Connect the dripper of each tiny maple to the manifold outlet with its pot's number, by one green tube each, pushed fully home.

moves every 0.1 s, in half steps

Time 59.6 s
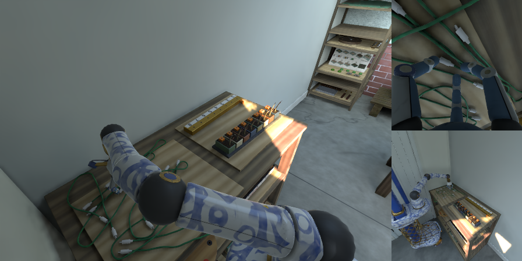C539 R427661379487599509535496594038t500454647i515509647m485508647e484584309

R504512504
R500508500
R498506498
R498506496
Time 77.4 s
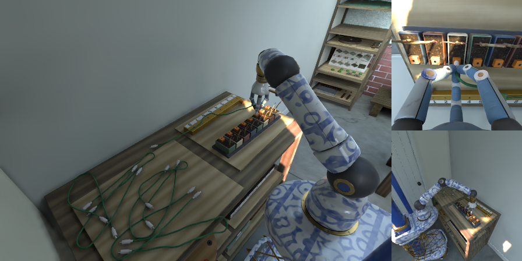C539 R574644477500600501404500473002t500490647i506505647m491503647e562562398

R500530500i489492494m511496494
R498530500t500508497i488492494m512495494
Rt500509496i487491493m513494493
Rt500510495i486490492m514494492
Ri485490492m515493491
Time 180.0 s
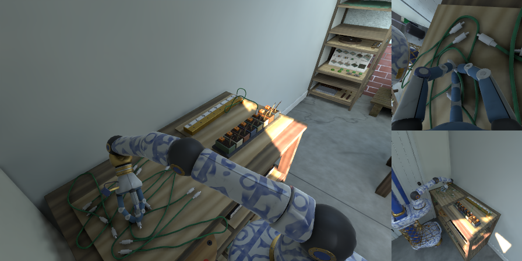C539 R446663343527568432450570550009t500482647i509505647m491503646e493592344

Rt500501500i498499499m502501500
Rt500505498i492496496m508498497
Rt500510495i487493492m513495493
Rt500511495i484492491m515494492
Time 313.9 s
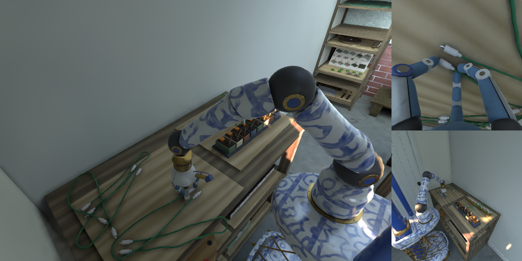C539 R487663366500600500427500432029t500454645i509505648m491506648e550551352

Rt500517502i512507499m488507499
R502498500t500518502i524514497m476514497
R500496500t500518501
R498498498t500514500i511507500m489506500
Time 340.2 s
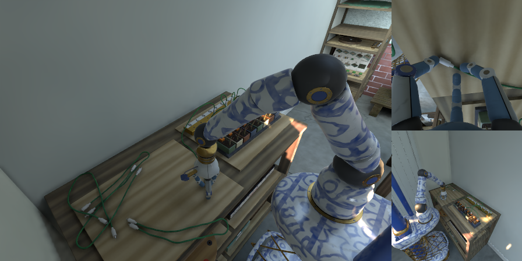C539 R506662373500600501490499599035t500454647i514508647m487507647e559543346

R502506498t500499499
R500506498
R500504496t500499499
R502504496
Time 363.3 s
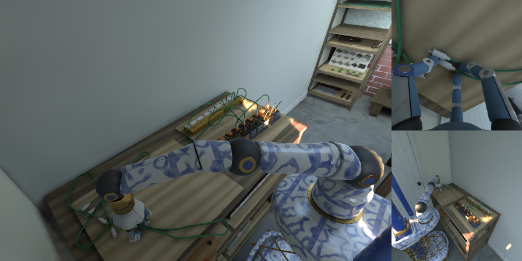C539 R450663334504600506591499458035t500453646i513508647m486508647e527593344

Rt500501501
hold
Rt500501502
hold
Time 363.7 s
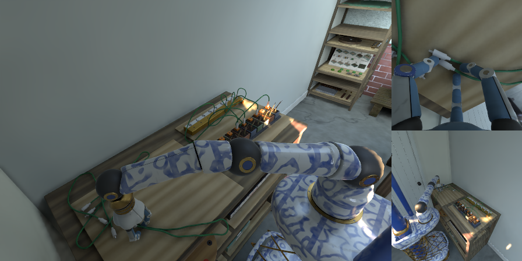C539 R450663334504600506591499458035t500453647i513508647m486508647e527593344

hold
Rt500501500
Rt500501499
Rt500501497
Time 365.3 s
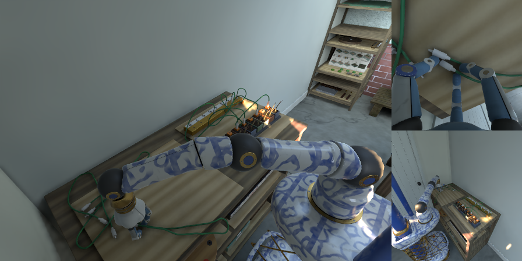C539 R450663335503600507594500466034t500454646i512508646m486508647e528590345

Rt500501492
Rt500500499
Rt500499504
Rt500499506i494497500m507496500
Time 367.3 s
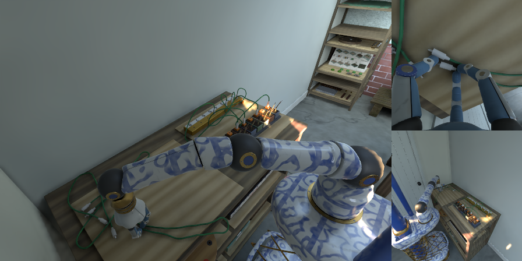C539 R450663335503600506594499466029t500451649i508505647m491504647e528590345

Rt500501501
Rt500519496i510506500m490506500
R500498500t500522495i525514498m475515498
R500494500t500519495i523513499m478514499
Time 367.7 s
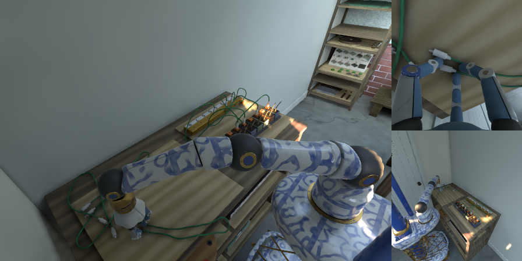C539 R450663335503600506594499466033t500466647i517510647m483510647e528590345

Rt500504499i513507500m488507500
R500494500t500497501i503501501m498501501
R502494500i499499500m501499500
R502492500i498499500
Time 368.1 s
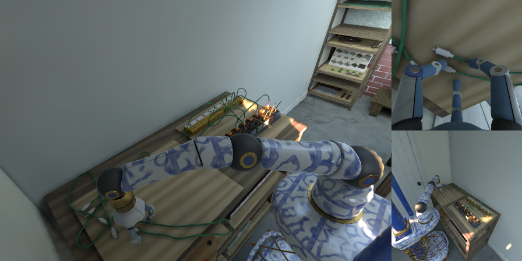C539 R450662335503600506594499466049t500469646i530517647m471517647e528590345

R502486498496500500500m501500500
R503480494490500503500
R505480494490500503500
R506482496492500503500
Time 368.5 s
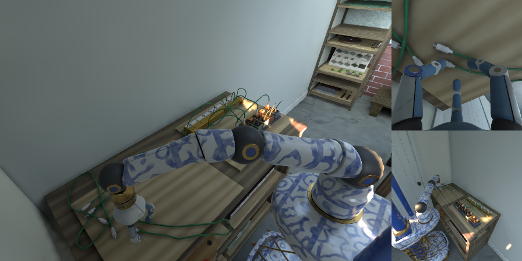C539 R451659334502600502594499466048t500468646i528516646m472517647e529585348

R503490494
hold
hold
hold
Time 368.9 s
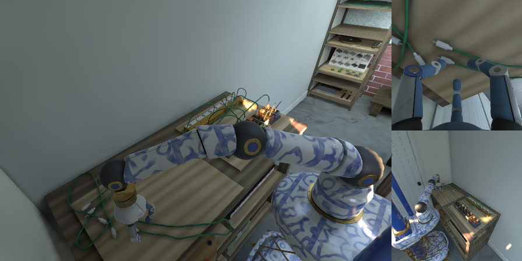C539 R451657333501600500594499466048t500468646i528516646m472517647e530583349

Rt500485500i485492500m515491500
hold
Ri488493500
hold
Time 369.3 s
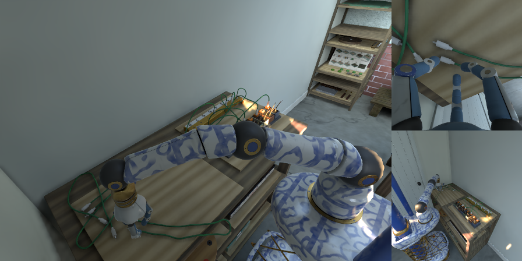C539 R451657333501600500594499466037t500454646i514508647m486508647e530583349

hold
hold
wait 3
R500508500500492502500
R502516500500484504500
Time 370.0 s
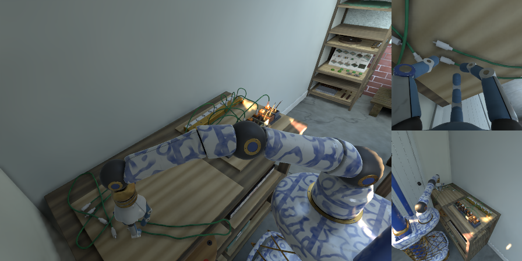C539 R451658333501600500595499468035t500453646i513508647m487508647e530583349

R502518500500482504500
R502516500500486502500
R500512500500490502500
R500510500
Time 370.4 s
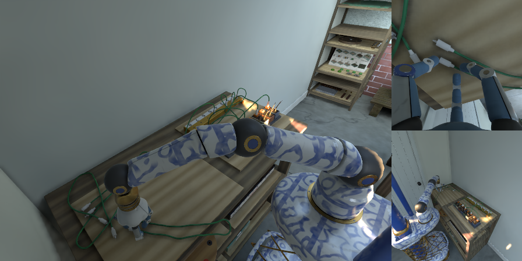C539 R451662333499600500598501478035t500453646i513508647m487508647e530582350

R500506500
R498506500
R496504500
R496504500
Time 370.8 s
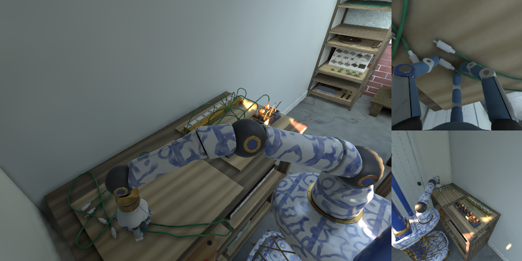C539 R451663333498600500598502479035t500453646i513508647m487508647e530583350

R496504500t500500501
hold
R498502500
Rt500501500
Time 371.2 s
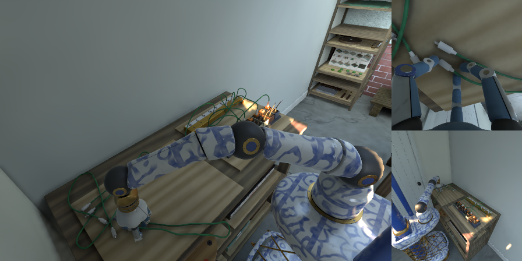C539 R450663333498600500598502479036t500453647i513508647m487508647e529584350

hold
Rt500502499
Rt500501498
hold
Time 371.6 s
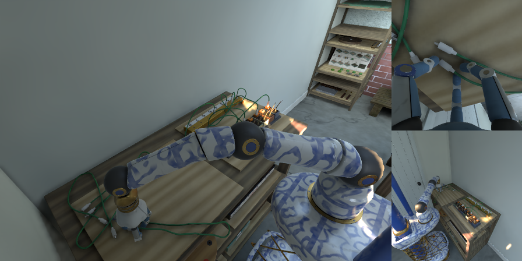C539 R450664333498600500598502479035t500454646i513508647m487508647e529584350

hold
hold
Rt500500502
Rt500498502i494496500m506496500
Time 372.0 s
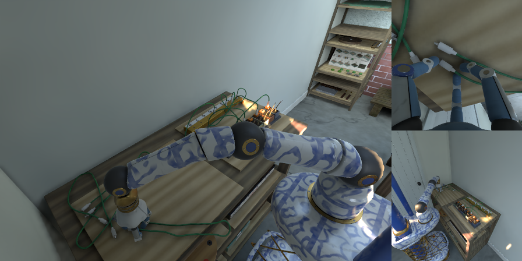C539 R450664333498600500598502479035t500454646i513508647m487508647e529584350

Rt500500503
hold
Rt500502500
Rt500503499
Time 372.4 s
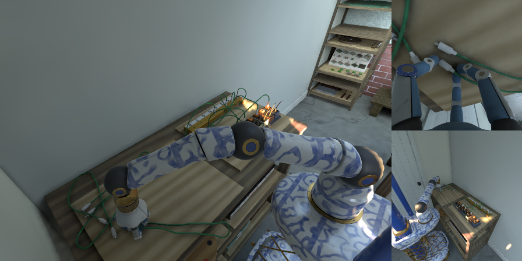C539 R450664333498600500598502479027t500453648i508504647m492504647e529584350

Rt500503497
Rt500503496
Rt500501496
Rt500499498
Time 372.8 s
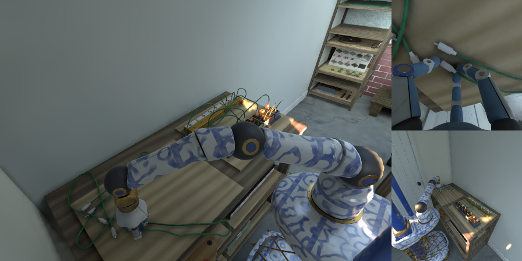C539 R450664333498600500598502479025t500456645i508504647m492504647e529584350

Rt500498502
Rt500498503
hold
hold
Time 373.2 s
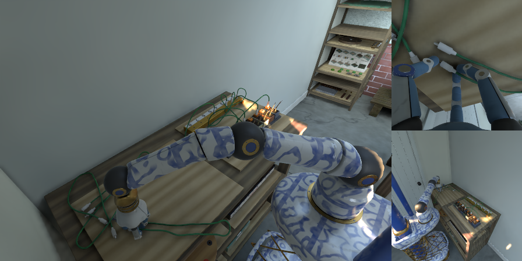C539 R450664333498600500598502479026t500453646i508504647m492504647e529584350

hold
R502496500506500520500
R506494499510500541500
R512494501513500557500e565374482
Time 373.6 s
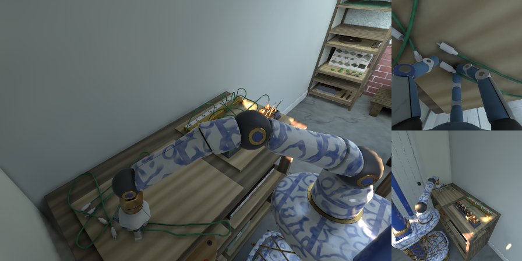C539 R450663333484599504596516479026t500453646i508504647m492504647e534573351

R512496501513500563500
R512498499511500555500
R510500499508500542500
R506504499507500536500
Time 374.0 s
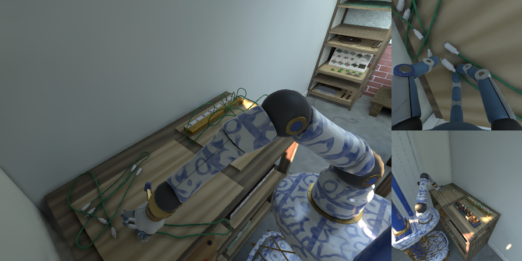C539 R451663333448585511583553482026t500453646i508504647m492504647e545557337

R506506498509500533500
R508502497509502531500
R502494496507502530500i499501500m501501500
R498488496506500522500
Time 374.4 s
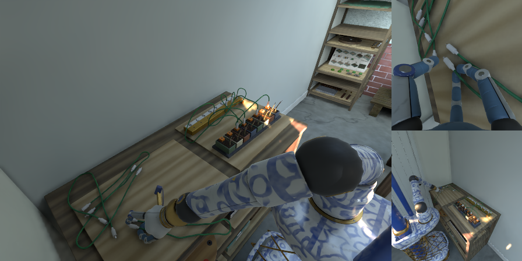C539 R452664333431571515569570484026t500453646i507504647m492504647e554565306

R496492496505500512500e521540440
hold
hold
hold
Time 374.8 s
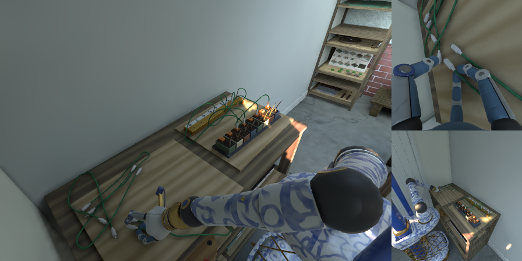C539 R452663333428567516566574485026t500453646i507504647m492504647e556570298

hold
hold
Rt500507501
Rt500503502
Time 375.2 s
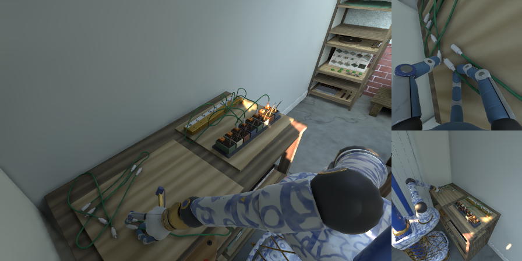C539 R452663333428567516566574486024t500457647i507504647m492504647e556570298

Rt500503502
Rt500505502
Rt500506501
Rt500508500
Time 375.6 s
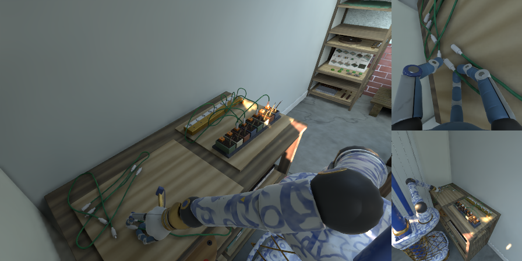C539 R452663333428567516566574486020t500462649i507504647m492504647e556570298

Rt500508499
Rt500508499
Rt500508499
Rt500507500
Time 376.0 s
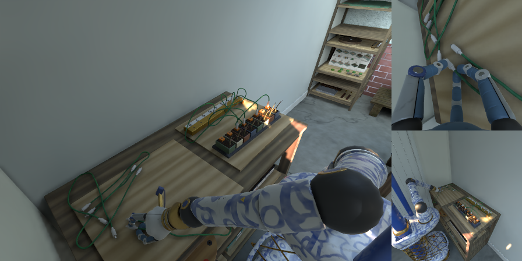C539 R452663333428567516566574486014t500472648i507504647m492504647e556570298

Rt500507499
Rt500507499
Rt500506499i497498500m503498500
Rt500507499i495497499m505497499
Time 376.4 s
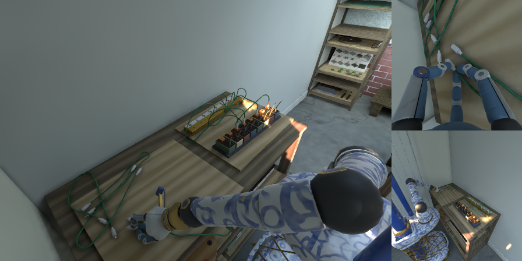C539 R452663333428567516566574486008t500480647i507504648m493504648e556570298

Rt500507499i494497499m506497499
Rt500506500i493497499m507497499
Rt500505500
Rt500503499i493497496m507497496
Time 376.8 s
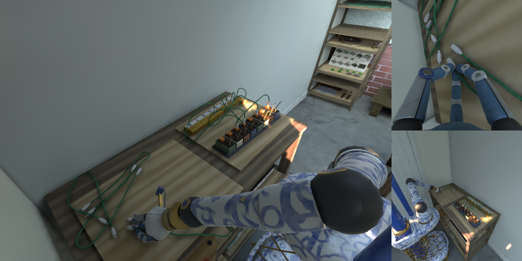C539 R452663333428567516566574486003t500486647i507503650m493503650e556570298

Rt500507497i487493493m513494493
hold
Rt500507497i486493493m514494493
R500496500
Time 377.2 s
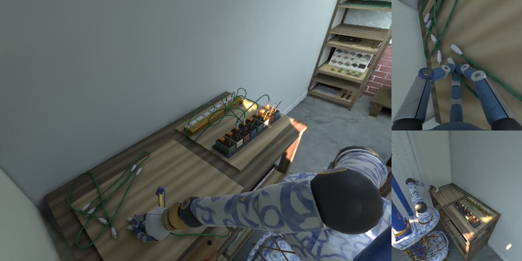C539 R452663333428567516566574486002t500486647i506502649m493502649e556570298

hold
R500492502
R500490502
R502490500
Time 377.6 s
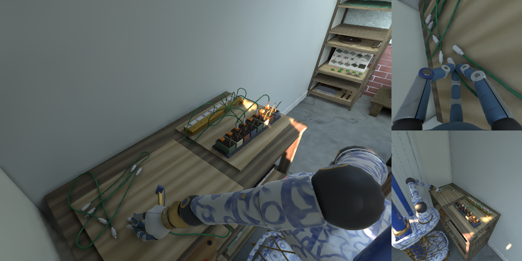C539 R452661333428567516566574486002t500486647i506502649m493501649e557568299

R502490500
R500492500
hold
R500498500
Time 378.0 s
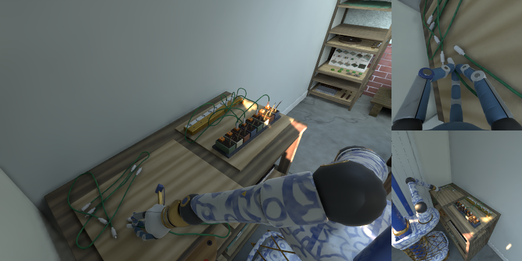C539 R452660333428567516566574486002t500486647i506502649m493501649e557567300

R500498500
hold
hold
R505486514494504501500
R512470529486510499500
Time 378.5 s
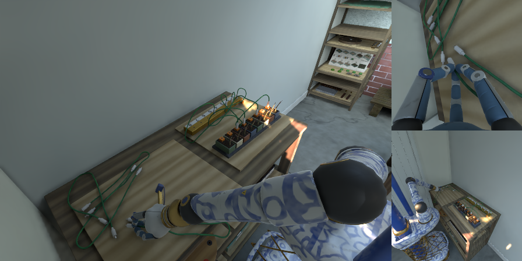C539 R452659334428567516565574484002t500486647i506502649m493501649e557566301

R518452551478518498500
R524438564474524496500
R528428572470528497500
R529424576468530497500
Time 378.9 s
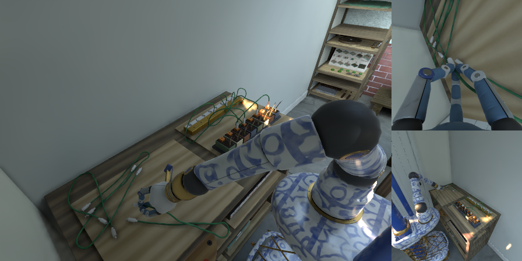C539 R457647346431571515562568460002t500486647i506502649m493501649e560549321

R529422578468532497500
R527416578470532497500
R529418576469530495500
R529420576469532495500
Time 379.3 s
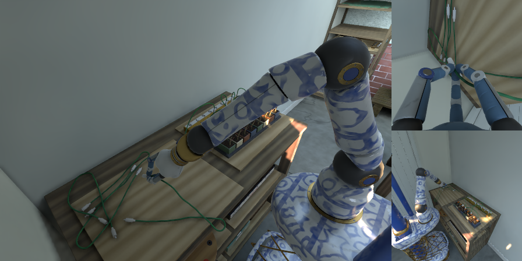C539 R462632360435575514552557436002t500486647i506502649m493501649e570536353

R529422578469532495500
R529426576469534495500
R529432582467536495500
R531444586467538495500
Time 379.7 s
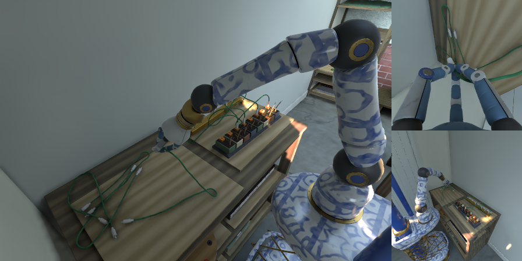C539 R469614379442581512532536412002t500486647i506502649m493501649e580532364

R532456590467542493500
R532468592469544493500
R534482595469544493500
R534492597469546493500e496506524
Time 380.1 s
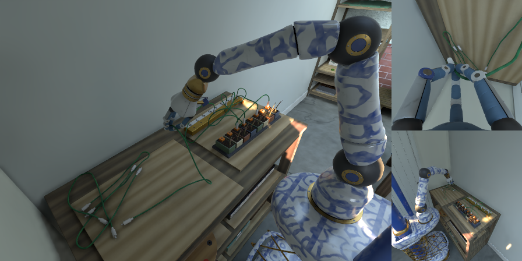C539 R475607396448585510507516402002t500486647i506502649m493501649e584532369

R534496597471548492500
R534498595473548492500
R536500597473548492500
R534500597473548492500
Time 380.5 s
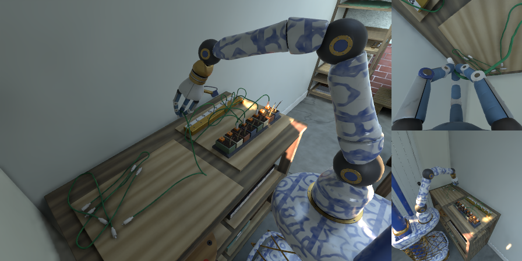C539 R484606419457590507469493405002t500486647i506502649m493501649e581535376

R534500595475550492500
R534500595477550490500
R534500597479550490500
R534500597479550490500
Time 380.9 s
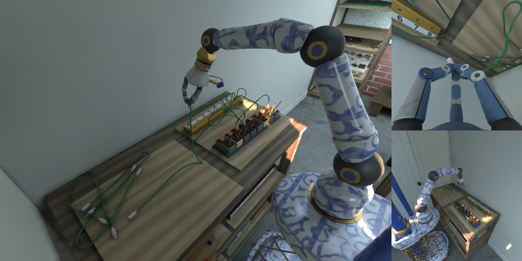C539 R492607439466594505436480425002t500486647i506502649m493501649e577541386

R534500597479552490500
R534502595481552490500
R534508595483552489500
R534516593485550491500
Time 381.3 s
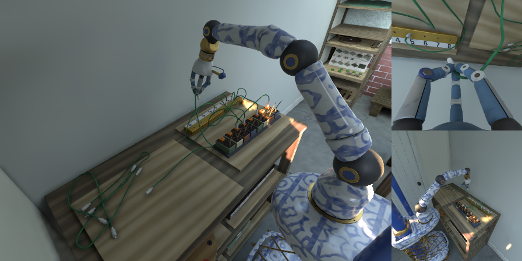C539 R500607460474597502412477458002t500486647i506502649m493501649e570553398

R533540583487546491500
R532566570489542491500
R521592554493532493500
R510608543496522496500
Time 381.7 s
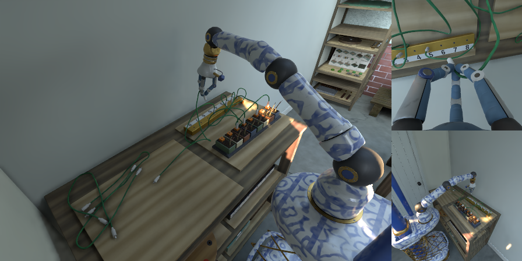C539 R506621475481598500403481488002t500486647i506502649m493501649e566569410

R505610532498514496500
R504598524498510498500
R501570514500506500500
R501540506500504500500
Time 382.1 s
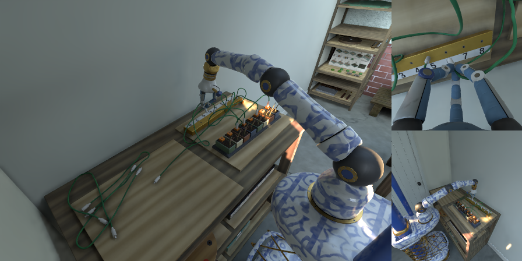C539 R507641480482598499402482497002t500486647i506502649m493501649e565578414

R502520502
R500510502
R500504502
hold
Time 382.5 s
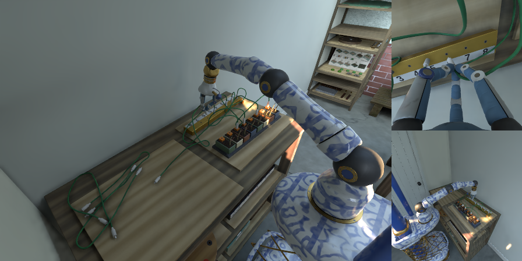C539 R507644481483598500402483498002t500486647i506502649m493501649e565579414

hold
hold
hold
hold
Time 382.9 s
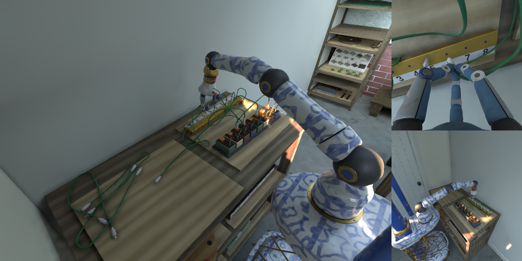C539 R507644481483598500402483498002t500486647i506502649m493501649e565579414

hold
hold
hold
hold
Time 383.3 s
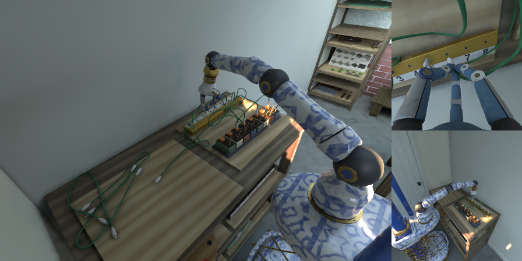C539 R507644481483598500402483498002t500486647i506502649m493501649e565579414

hold
hold
R510508497501502506500
R516518495503502510500
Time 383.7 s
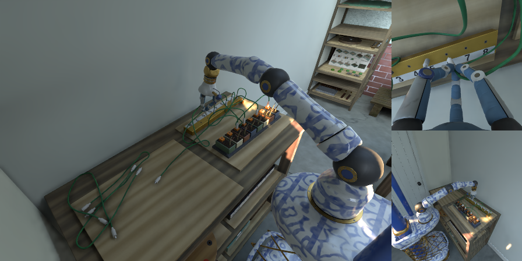C539 R507645480481598500402481498002t500486647i506502649m493501649e566576414

R514516497
R504512502500500502500
R498508504
R498506504
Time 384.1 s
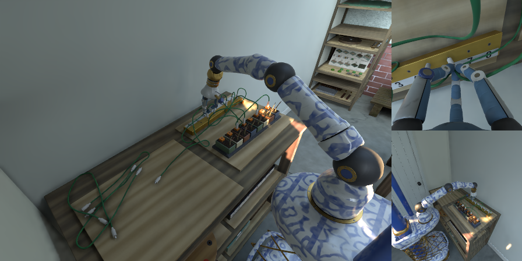C539 R509648480478598501402478498002t500486647i506502649m493502649e568573413

R498506502
R498508502
R502510502501500494500
R504512502501500490500
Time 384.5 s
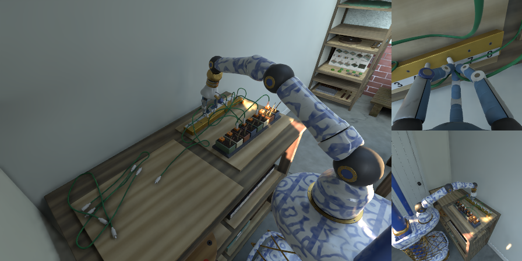C539 R509648481478598501402478498001t500487647i506502649m493502649e567575414

R508514501501500484500
R512516501500500482500t500507497i486493492m514493492
R512518501500500482500t500507497i485492491m516492491
R512518501502500482500t500508496i484491490m517491490
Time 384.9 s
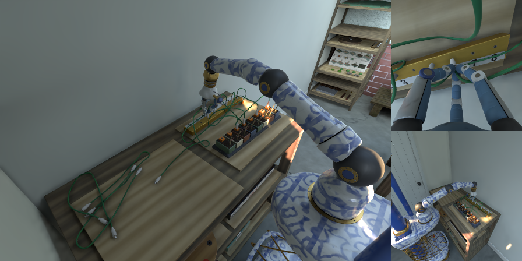C539 R510649481488599502401488498001t500488646i506503649m494503650e564579414

R510518501501500486500i483490489m518490489
R506518499499500490500t500509496i483490489m519489488
Rt500510495i482489488m520488487
R504518500i481489487m520488486
